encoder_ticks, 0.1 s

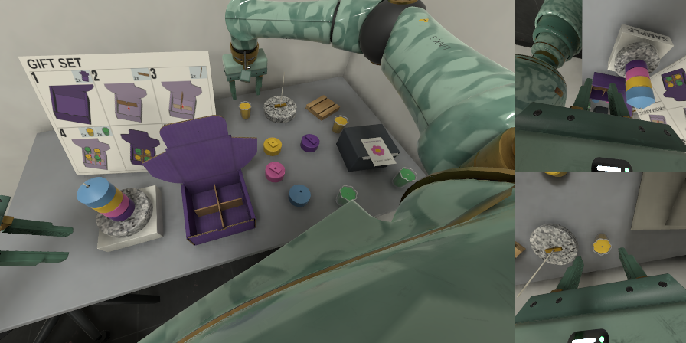R joints 93 39 -95 72 110 -92 78, 603 -296 109, 13 -5 -99, 27 96 -1, 65. L joints 64 64 -56 125 134 -97 -21, 357 192 174, -14 -49 -86, 96 -28 1, 30. Torso joints 346. Base. Camera 122 -37 518, 45 -28 -85, -53 -85 0
3101,2494,969,2868,3301,997,2930,65,2771,2778,1414,3471,3567,941,1812,30,346,0,0,2048

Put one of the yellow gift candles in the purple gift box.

3090,2486,971,2851,3293,1007,2919,67,2771,2777,1413,3471,3567,941,1812,30,346,0,0,2048
